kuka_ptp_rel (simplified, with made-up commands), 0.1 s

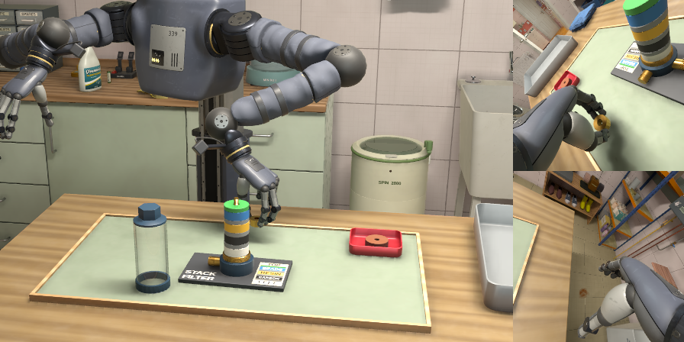R joints 81 15 -72 92 -134 94 -112, 593 8 242, 0 0 -100, 100 0 0, 96, tips 15 -12 123, 21 106 124, 4 106 125, -13 107 122, -28 104 102. L joints 63 82 -89 121 46 -96 137, 369 474 61, 0 0 -100, 1 -100 0, 22, tips 15 -27 124, 24 -64 126, 6 -65 125, -9 -41 58, -21 -40 53. Torso joints 749. Base. Camera 1605 1353 693, -77 -55 -33, -58 81 0

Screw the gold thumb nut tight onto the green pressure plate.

R: PTP_REL {A1 0.00, A2 0.00, A3 -0.01, A4 0.07, A5 -0.01, A6 0.05, A7 0.05}
L: PTP_REL {A1 1.24, A2 -0.79, A3 1.89, A4 -1.52, A5 2.80, A6 -3.04, A7 0.84}
L: GRIP(7.4)
L: SET_ring({ring_x -0.9, ring_y -0.7, ring_z -0.3})
L: SET_little({little_x -0.4, little_y -0.9, little_z -0.7})
